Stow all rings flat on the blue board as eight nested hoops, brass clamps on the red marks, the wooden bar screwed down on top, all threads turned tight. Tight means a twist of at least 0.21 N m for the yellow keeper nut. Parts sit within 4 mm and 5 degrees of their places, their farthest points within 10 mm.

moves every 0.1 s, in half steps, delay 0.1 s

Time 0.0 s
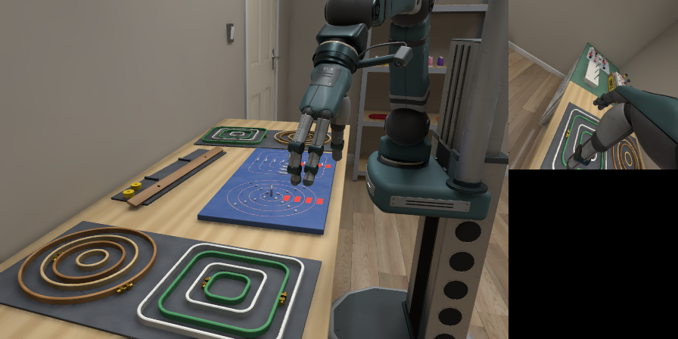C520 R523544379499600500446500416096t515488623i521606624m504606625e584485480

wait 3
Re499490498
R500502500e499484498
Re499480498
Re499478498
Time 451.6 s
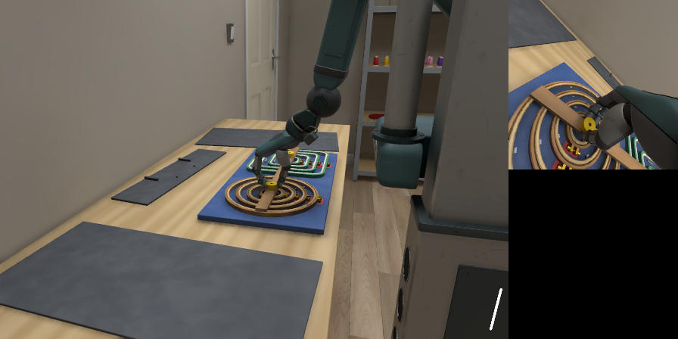C520 R509587468501600503406500533017t510528624i524560625m505561625e561450450

R503502503491516504500
Rt514533486i497480491
hold
hold
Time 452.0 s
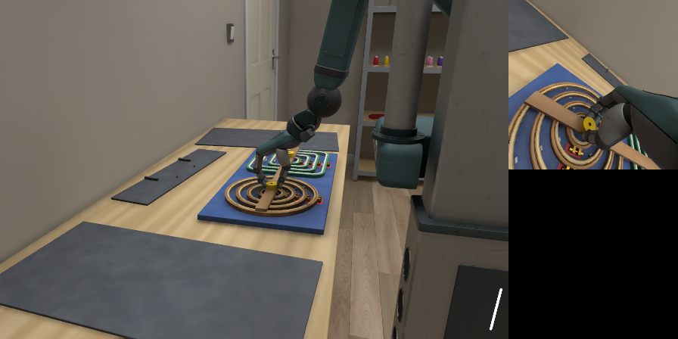C520 R509587468499600497409500542017t512529624i522562625m505561625e562450451

R503504503493512505500
R504504505488522507500
R504504505489518504500
hold
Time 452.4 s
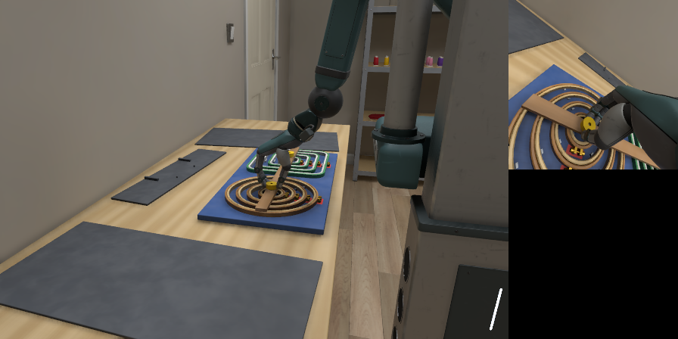C520 R509587468497600495411500546018t513528624i521562625m505560625e562450451

hold
R500500500500500500500
Rt514533486
hold
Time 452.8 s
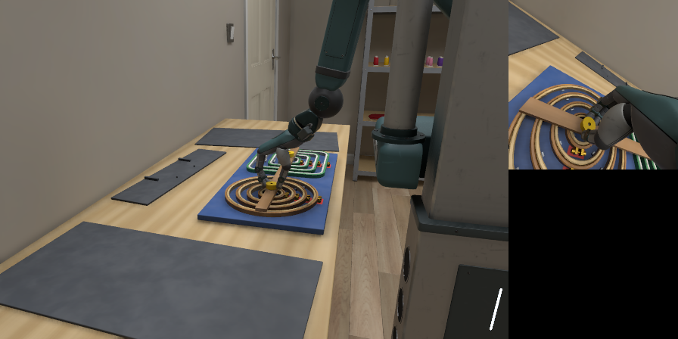C520 R509587468496600492413500550018t513528624i521562625m505560624e562450451

hold
Rt512529489i499481493m500491497
Rt505513497i499492498m500496499
Rt500499500i500501500m500501500
Rt500497500i499503500m500503500
Rt501496500i500505500m500504500
Rt502495500i500507500m500508500
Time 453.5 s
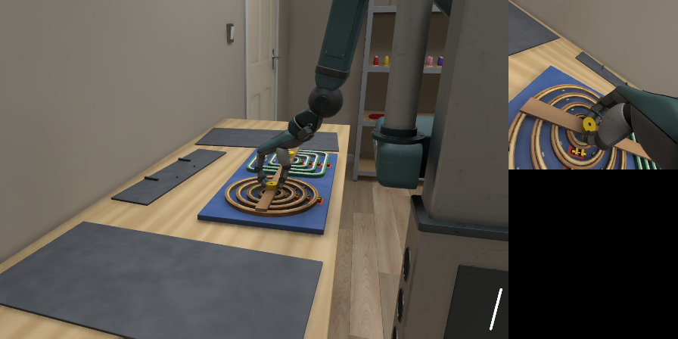C520 R509587468496600492413500550022t512526624i522564625m504562625e562450451

Rt503496500i500505500
Rt502499500
hold
hold
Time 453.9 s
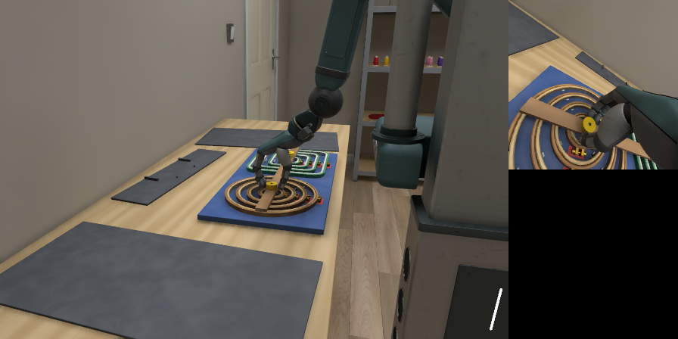C520 R509587468495600492414500550033t514522624i521570625m504570625e562450451

R500500500504494499500
R502502499509486496500
R501502497516478496500
R499500496518474495500
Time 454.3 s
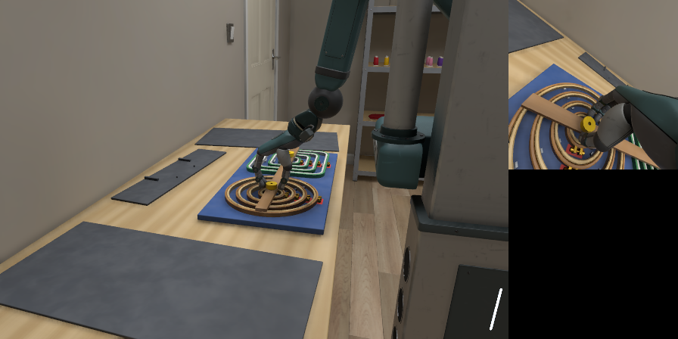C520 R509587468497600496410499544033t515522624i521570625m504570625e561450451

R499498496519472493500
R498496494519472493500t500501500
R498498494519472495500
R498498494519472495500
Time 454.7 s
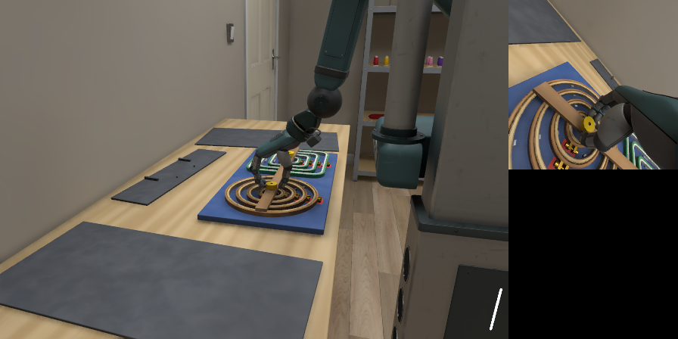C520 R509587468501600508404499527033t515523624i521570625m504570625e561450450

R500500496515476494500
R500498496511482496500
R499500498507490497500
R499500498
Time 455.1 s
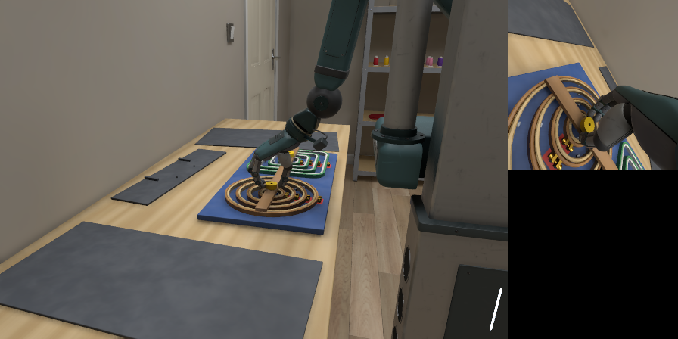C520 R509586467502598521400500509032t515523624i521570625m504570625e561450449

R500500500500500500500
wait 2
Rt500504500i500495500m500496500
R502500499501500502500
Ri500495500m500496501
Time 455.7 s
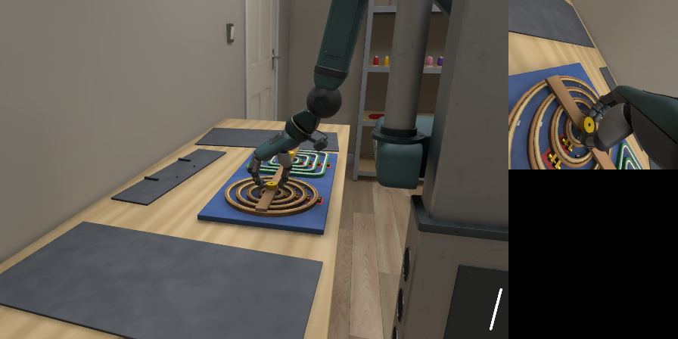C520 R509586467502598521400500508030t515524624i521570625m504570625e561450449

Rt500503500i500495500m500496500
Rt500498501i500494500m500495500
Ri500499500m500495500
Ri500500499m500495500
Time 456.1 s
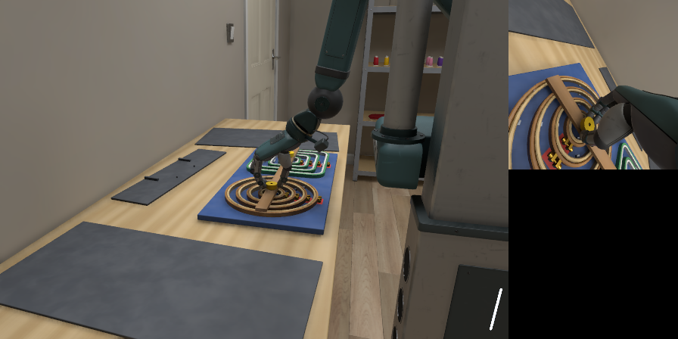C520 R509586467501598521400499508023t515526624i521565626m504564625e561450449

Rm500495500
Rt501506499i499495499m500498499
R500500500496506500500t502520494i499486496m500495497
R501502502489514500500t503531489i499479493m500491495
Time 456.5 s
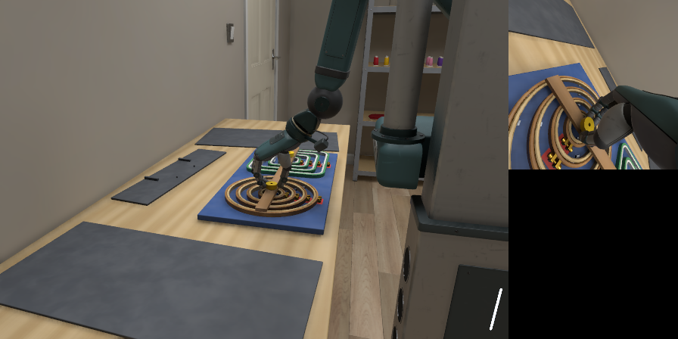C520 R509586467501598521400499508023t515525625i522565625m504560626e561450449

R501502502486520501500t504532487i499478491m500490495
R501504502484524504500t503524492i499483494m501493497
R501504504482526505500t504526491i498481493m501492497
R501502504482526505500t506530488i498480492m501491496
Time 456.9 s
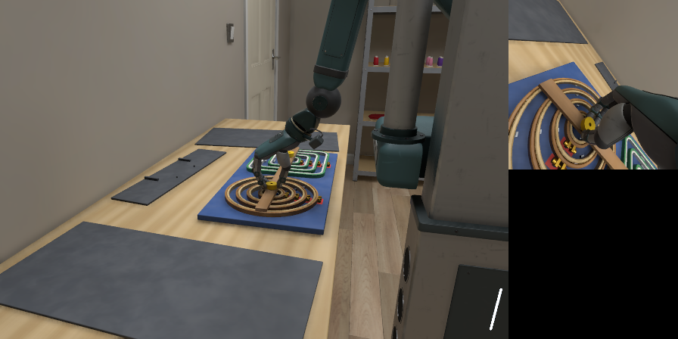C520 R509587467502599512402499521017t513529624i522562625m504559624e561450450

R501504504488516502500t508533487i498478491m500489496
R503504503496506501500t509533486
Rt510533486
hold
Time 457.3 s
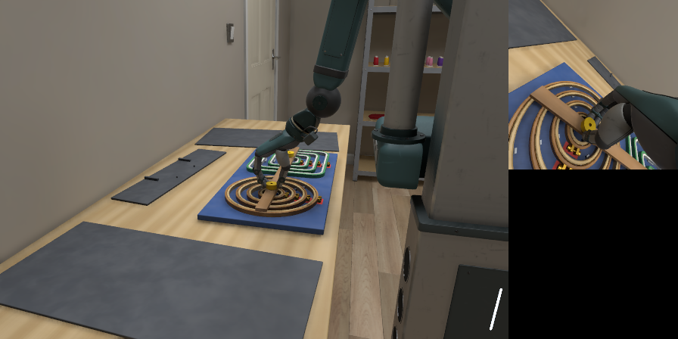C520 R509587467501600503406499533017t510529624i519562625m503559625e561450450

R500500500
hold
hold
Rt512533486
R500500500500500500500
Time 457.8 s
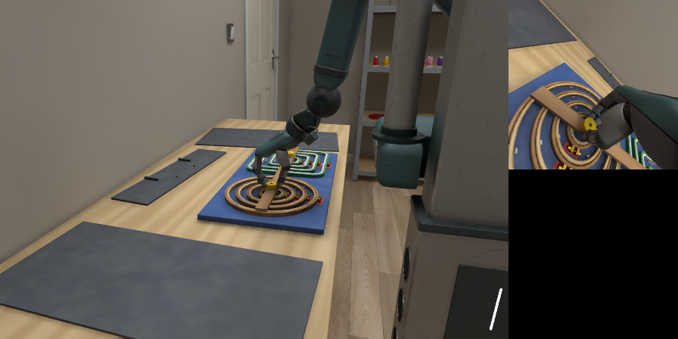C520 R509587467501600503405499533017t510529624i519562625m503560625e561450450

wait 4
Rt507517495i501488496m501495498
Rt499500500i500499500m500499500
Rt500498500i500502500m500502500
Rt500497500i499504500m500504500
Rt503494500i500508500m500510500
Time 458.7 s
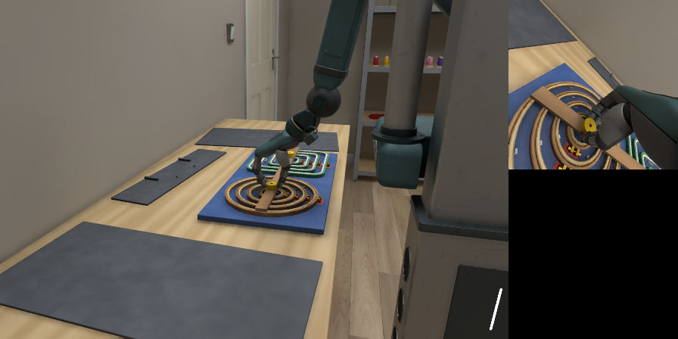C520 R509587467501600503405499532020t509527624i519563625m503561625e561450450

Rt505494500i501509500m501511500
Rt504498500i502504500m501506500
Rt503501500
hold
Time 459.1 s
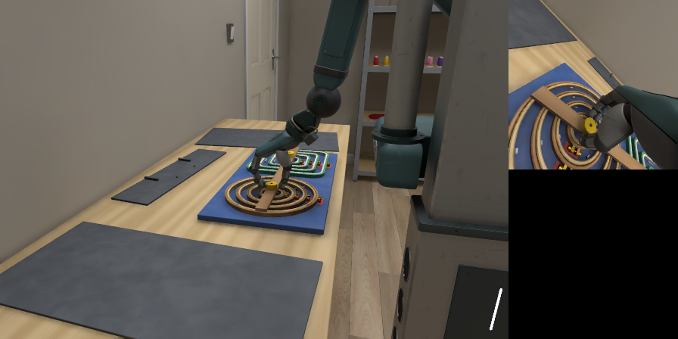C520 R509587467501600503405499533034t514522624i521571625m504571625e561450450

Rm500499500
Ri500499500
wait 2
R502500499506492498500
R502502499512484498500
R502500499516478496500
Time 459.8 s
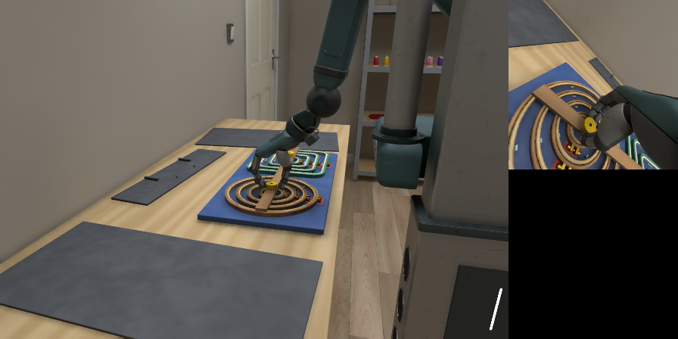C520 R509587467501600506404499529032t515523624i521570625m504570625e561450450

R501498497518474495500
R500498496518474495500
R500498496514480497500
R499498498508488499500
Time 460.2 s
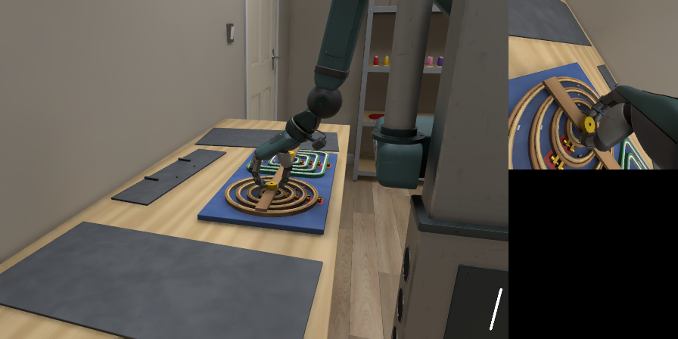C520 R509587467502598518401500513032t515523624i521570625m504570625e561450449

R499500498
hold
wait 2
Rt500504500i500495500m500495500
hold
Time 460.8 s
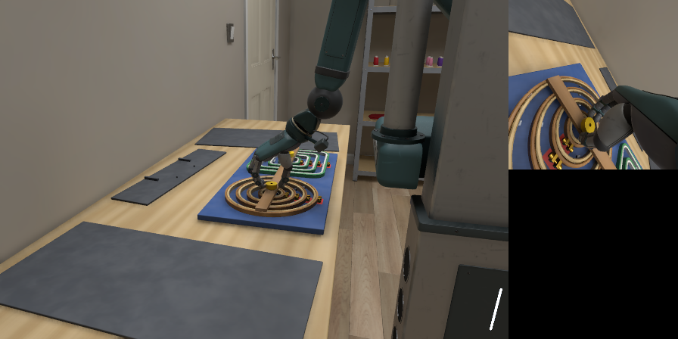C520 R509587467501598521400500508032t515523624i521570625m504570625e561450449

Ri500495500m500495500
Rt500503500i500495500m500495500
Rt500499500i500495500m500495500
Ri501500500m500495500
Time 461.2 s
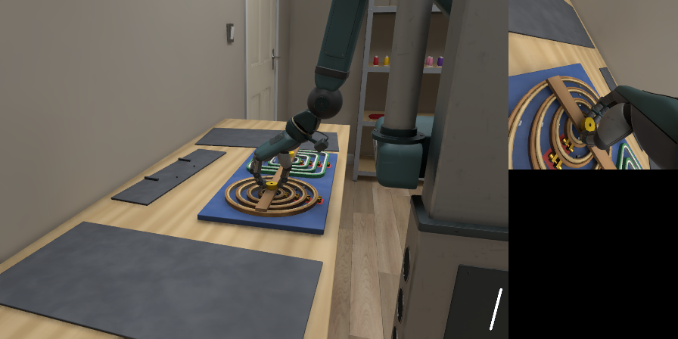C520 R509587467501598521400500508023t515526624i521565626m504564625e561450449

Rm500495500
Rt501506499i500494498m500498499
Rt502518496i499486496m500495497
R500500500496506500500t502521494i499484495m501494496
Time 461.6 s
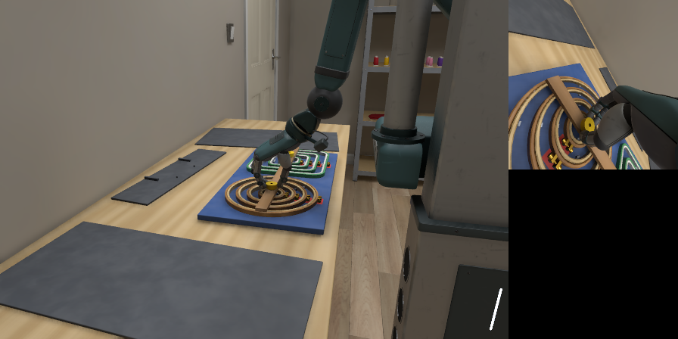C520 R509586467501598521400500508022t515526624i521564626m504561626e561450449

R501500502489514500500t502523492i499483494m501492496
R501502502486520501500
R501504504484524504500t503523492i499483494
R501504504482526505500t504525491i499482493
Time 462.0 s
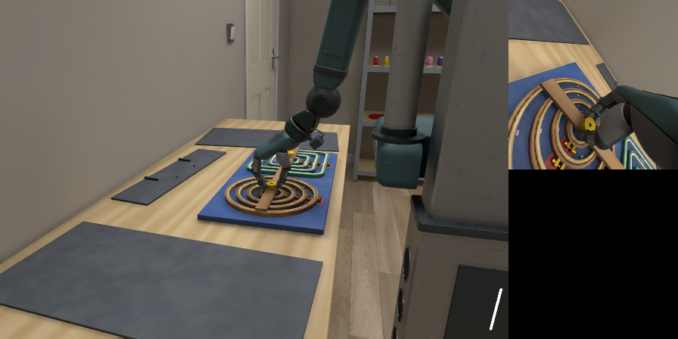C520 R509587467502599513402500519018t513528624i522562625m504560625e561450449

R501502504482526505500t506528489i498480492m500491496
Rt507531488i498478491m500490496
R503502501496506501500t509532487m500489495
hold
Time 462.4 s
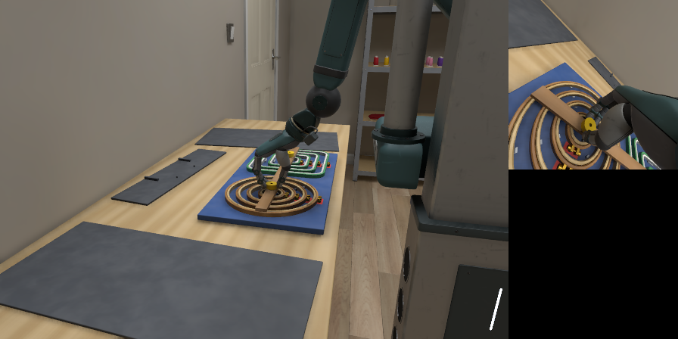C520 R509587467501600504405500532017t511529623i523561625m504560625e561450450

hold
Rt507524492i497483494m501492497
Rt502508498i498494498m500497499
Rt500499500i500501500m500501500
Rt500497500i500503500m500503500
Rt500495500i501505500m500505500
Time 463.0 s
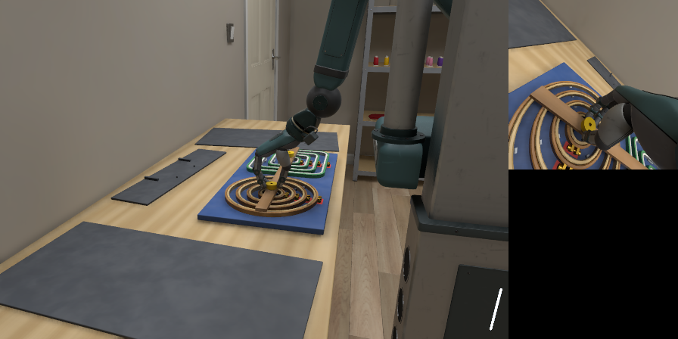C520 R509587467501600503406500533019t511528623i524563626m504561625e561450450

R500502500t502494500i499508499m500509500
Rt503497501i498506500
Ri497503500m500504500
Rt502501501
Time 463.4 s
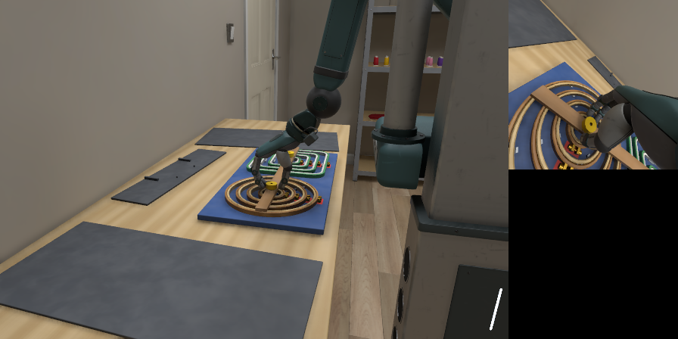C520 R509587467501600503406500533032t513522624i523570625m504569625e561450450

hold
hold
R500498500506492498500
R499498498512482498500t501500500
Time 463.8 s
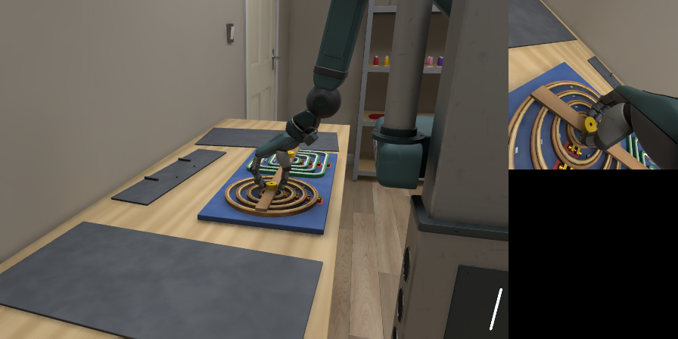C520 R509587467501600504405500532032t514523625i521570625m504570625e561450450

R500498496516476496500
R500498496518472495500
R500498496518474497500
R501498497514480499500
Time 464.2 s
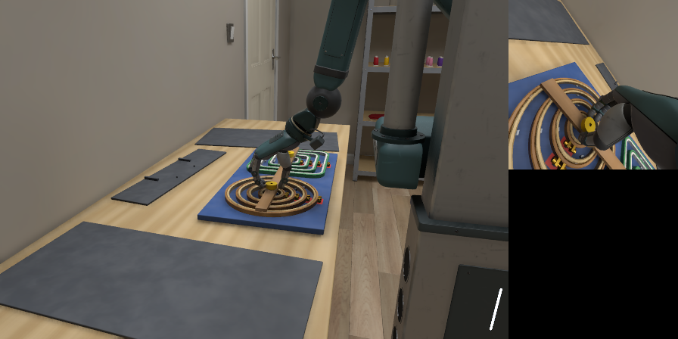C520 R509587467502599514401500517032t515523625i521570625m504570625e561450449

R501500497508488499500
hold
R500500500
hold
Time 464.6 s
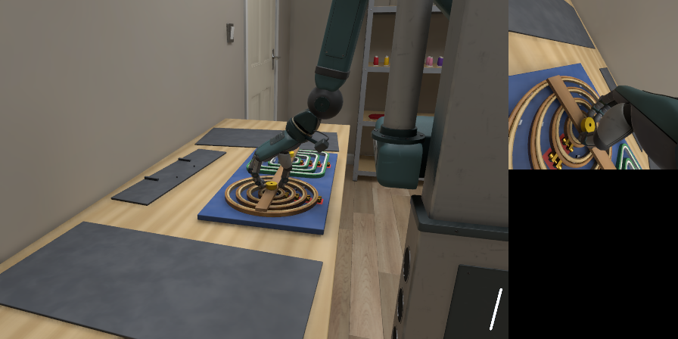C520 R509587467501598522400500507032t515523625i521570625m504570625e561450449

hold
R500500500499500498500t500506500i500495500m500496501
hold
Rt500506500i500495500m500495500
Rt500500499i500495500m500494500
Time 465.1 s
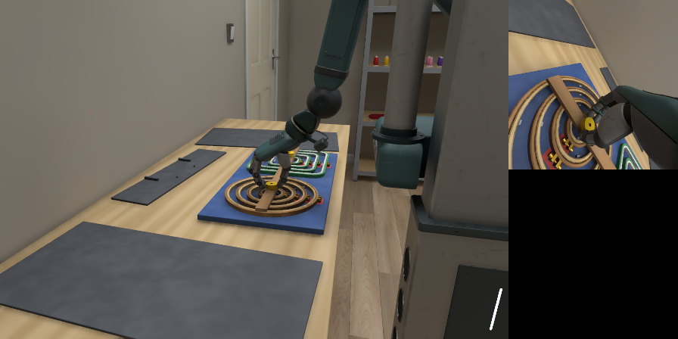C520 R509587467502598521400500507025t515527625i521566625m504567626e561450449

Ri500495500m500494500
Ri500501500m500495500
Ri500501500m500494500
Ri500498499m500499499
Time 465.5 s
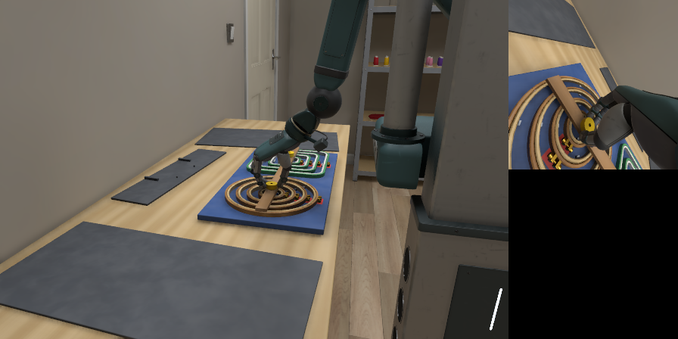C520 R509586467502598521400500507022t515526624i521564626m504561626e561450449

R502500499498502501500t501509498i499491498m501497498
R500500500494508500500t501515497i499488497m501495497
R501500502489514500500t502519495i499486496m501493497
R501502502486520501500t502522494i499485495m500492497
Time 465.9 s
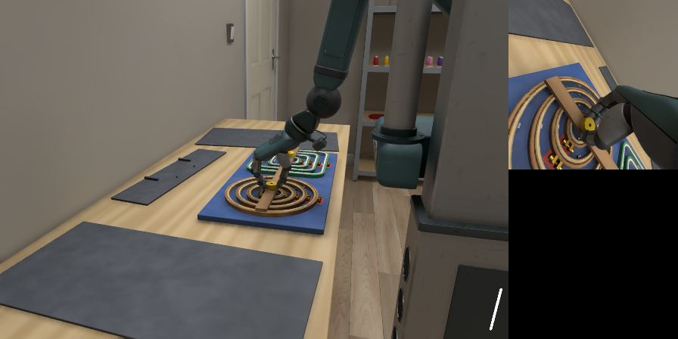C520 R509587467503598518401501511019t515527624i521563625m504560625e561450449

R501504502484524504500t503524492i499483494m500491496
R501504504482526505500t505528490i499481493m500490496
R501502504484526504500t507531488i499480492m501489495
R503502503490516502500t508532487i499479491
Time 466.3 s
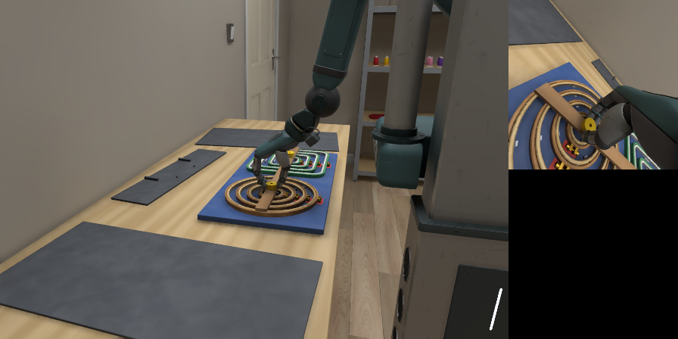C520 R509587467502600506404500528018t511528624i520562625m504560625e561450450

R503502503496506501500
Rt510532487m501488495
hold
Rt508524492i501484494m500491496
Rt503509498i501494498m500497499
Rt500499500i500501500m500501500
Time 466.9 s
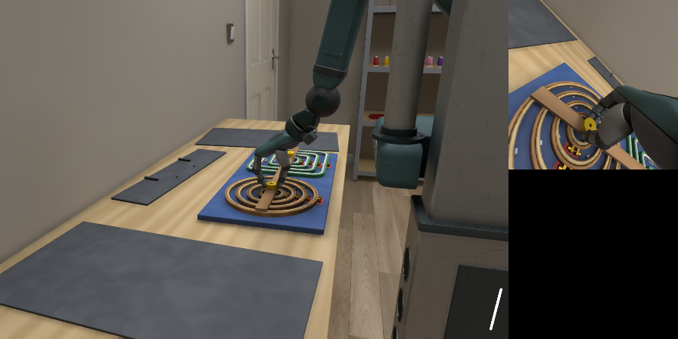C520 R509587467501600503406500533018t511528624i520562625m504560625e561450450

Rt500497500i499503500m500503500
Rt500495500i499505500m500505500
R500502500t502494500i500507500m500509500
Rt503497501i501506500
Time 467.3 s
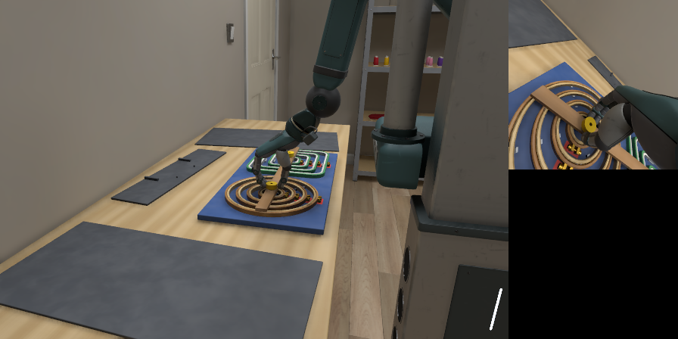C520 R509587467502600503406501533026t511524624i519567625m504565625e561450450

Rt503500501i501503500m500504500
Rt502501500i501500500
Rt502501500
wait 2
R500500500506492498500
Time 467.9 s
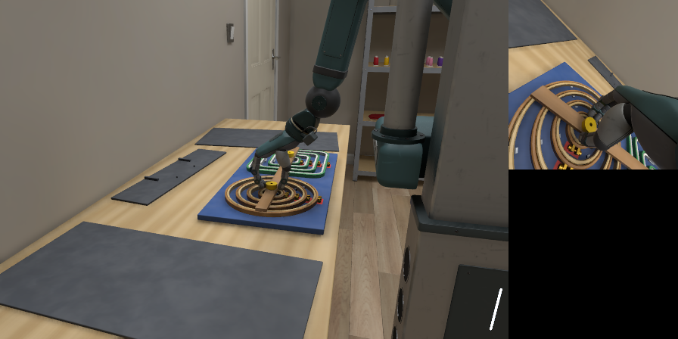C520 R509587467501600503406500533032t515523624i521570625m504571625e561450450

R501498497512484498500
R500498496516476496500
R500498496518472495500
R499498496518474497500
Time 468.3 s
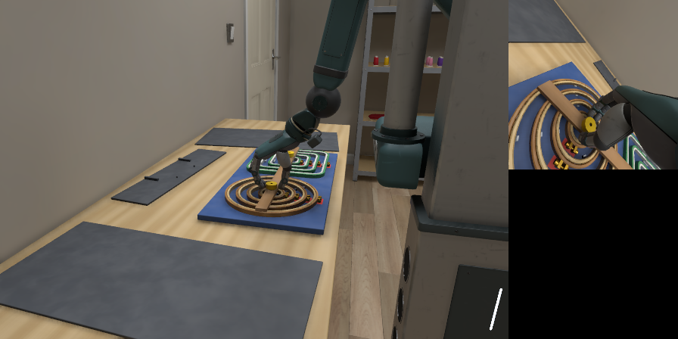C520 R509587467503599510403500523032t515523624i521570625m504571625e561450450

R499498498514480499500
R501498497508488499500
hold
hold
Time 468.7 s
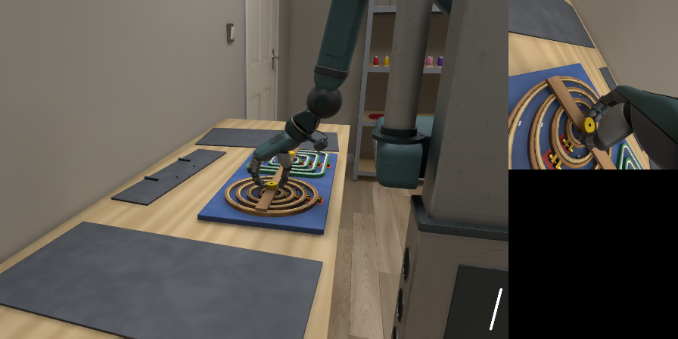C520 R509586467502598521400500508032t515523624i521570625m504571625e561450449

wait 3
R502502499t500505500i500495500m500495500
hold
Rt500505500i500495500m500495500
Rt500505500i500495500m500495500
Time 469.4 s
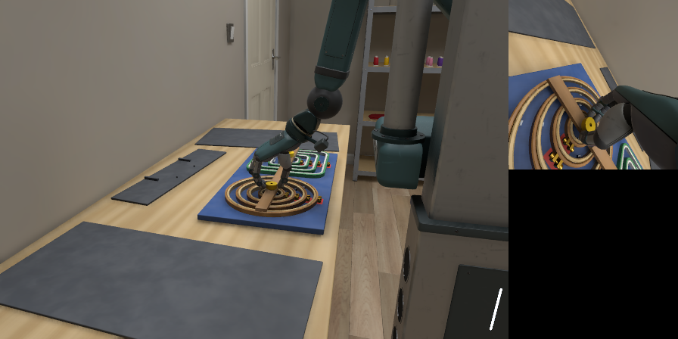C520 R509587467502598521400500508028t515525624i521568625m504568625e561450449

Rt500499500i500499500m500495500
Rm500495500
Rt501509498i500494498m500498499
Rt502522493i500486495m500496497
Rt502527490i499483494m500494496
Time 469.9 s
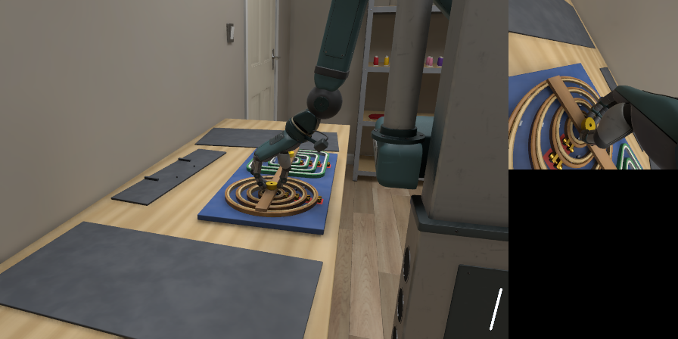C520 R509587467502598521400500508022t515527625i521565625m504562626e561450449

Rt502525491m500493497
hold
Ri500483494
Rt503525491i500482494
hold
Rt503526490m501493497
hold
R500500500496506500500
R498500501490514502500t503528490i499481493m500492497
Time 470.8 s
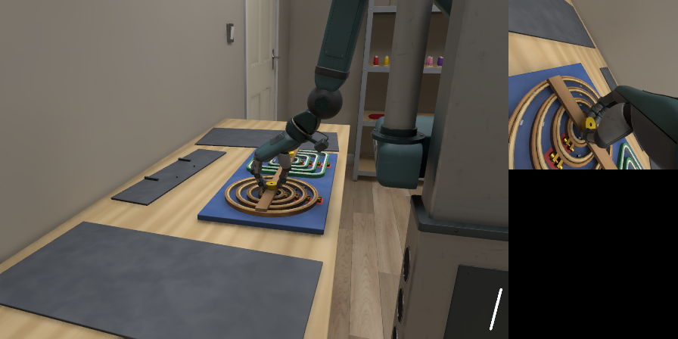C520 R509587467502598521400500508018t515530624i521564625m504562625e561450449

R499502503486522501500t504531487i499478492m500491496
R500504504482524503500t505534486i498477491m500490496
R500504504482526505500
R501502504484524504500
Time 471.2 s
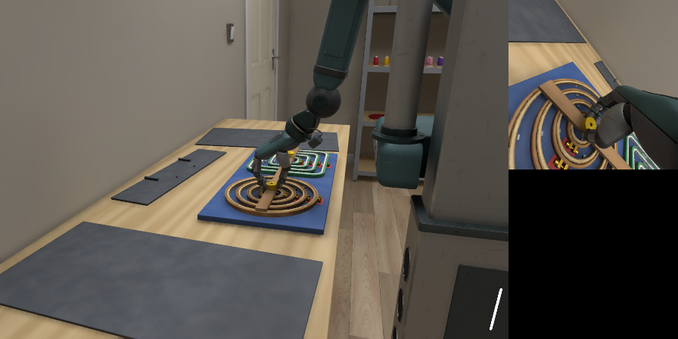C520 R509587467502600509403500524018t512530624i521563625m504561624e561450449

R501502504490516502500t508534485
hold
hold
R502504506493512503500t511534485
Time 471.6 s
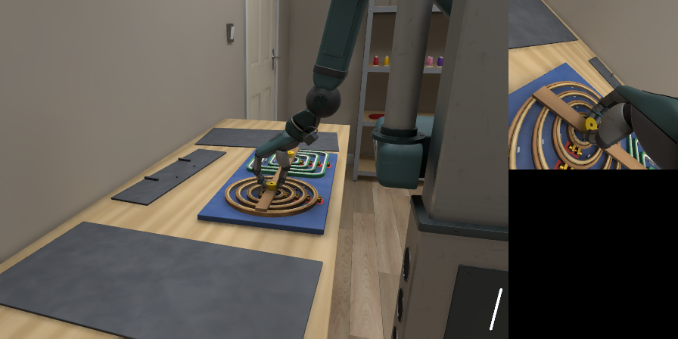C520 R509587467501600503405500532017t510530624i519563625m503562624e561450450

R503504507487522505500
R502502506489518504500
hold
Rt513534485
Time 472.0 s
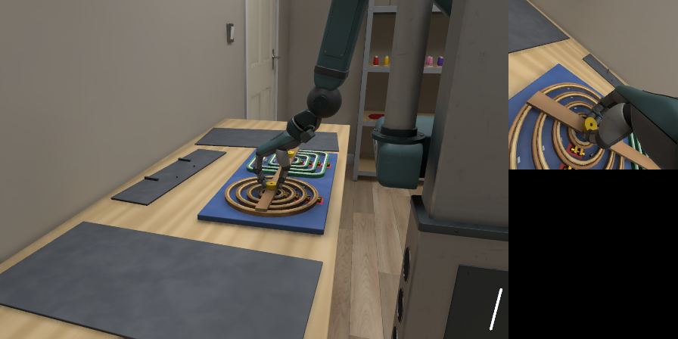C520 R509587467499600497409500542017t509530624i519563625m504562625e561450450

hold
R502504506
R505504507493512503500
R505504509488522507500t514534485
R505504507491516505500
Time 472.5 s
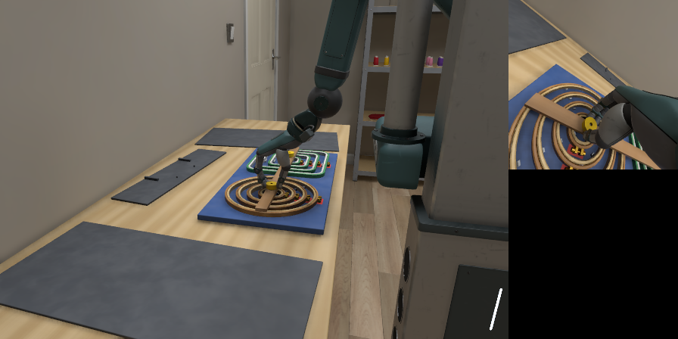C520 R509587467497600494411500546017t510530624i520563625m504562625e561450451

R504504505496508501500
Rt515534485
hold
R504504505498504501500
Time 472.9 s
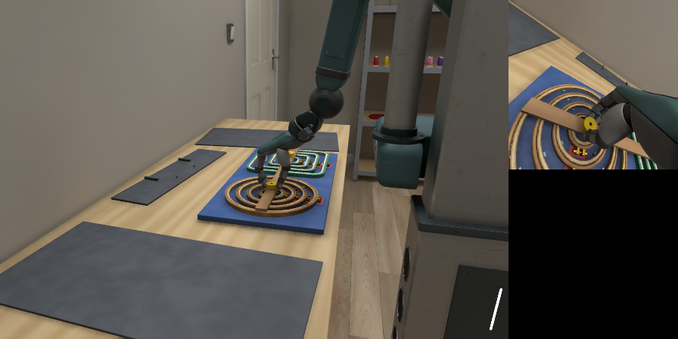C520 R509587467495600492414500550017t510530624i520563625m504562625e561450451

R505504507493512503500t516534485
R507504508488520507500
R507506508491518505500
hold
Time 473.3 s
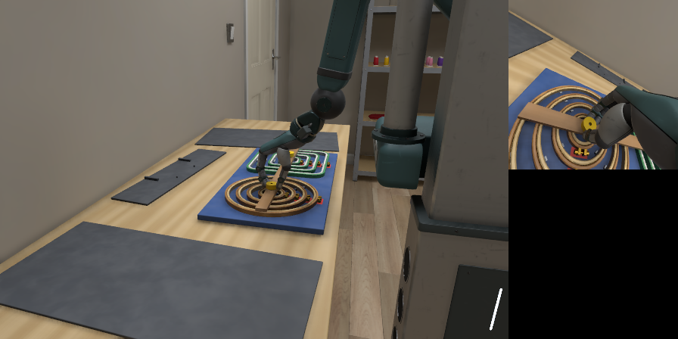C520 R509587468491599487418500557017t511530624i520563625m504562624e561451451

Rt516534485m500491497
hold
R504506505497504499500
R507506506493514503500t516535484m501492497
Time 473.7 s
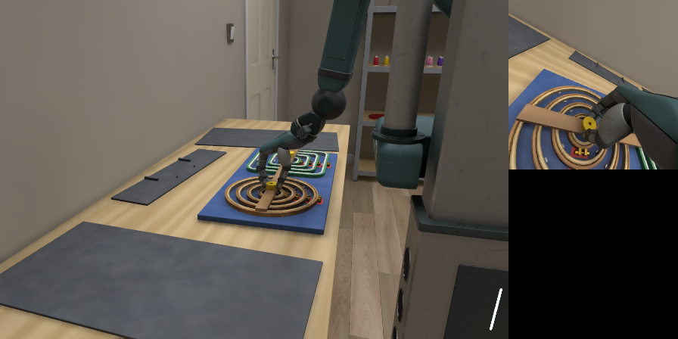C520 R509587468490599487419500558017t511530624i520563625m503561624e561451452

R509506507488522509500
R507506506490518506500
hold
hold
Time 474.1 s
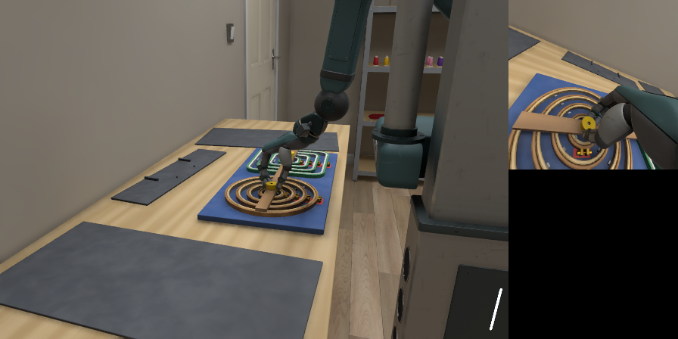C520 R510587468485597482425500566017t512530624i520564626m504561623e561451452

R500500500500500500500
Rt517535484i500476490m500494498
hold
hold
